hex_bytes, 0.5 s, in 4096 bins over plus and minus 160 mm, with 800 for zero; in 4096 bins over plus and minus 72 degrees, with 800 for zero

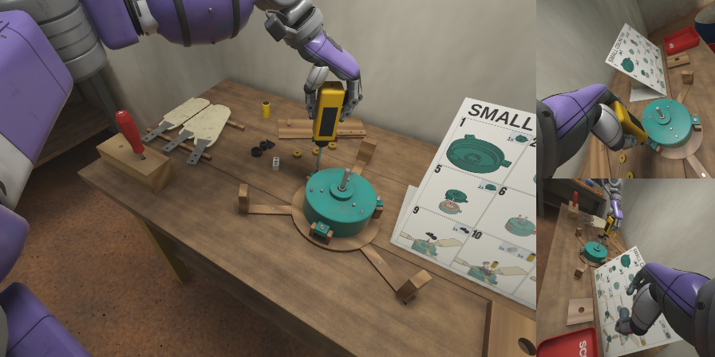R 478 168 55, 0 100 0, -34 0 94, 16, tips 17 25 106, 17 69 108, 6 44 74, -10 40 66. L 113 270 422, -1 100 -3, -100 -1 4, 36, tips 15 -20 125, 21 -71 126, 4 -71 125, -12 -67 122. Base. Head 32 47. Camera 490, 0 73 68, 100 0 0

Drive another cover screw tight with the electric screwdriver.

800800800800800800D528008008008008008008008008008008008008078157F77D67F5DD0C788047F07F27FB80C7FE7FE80E7FF800800800800800800800800
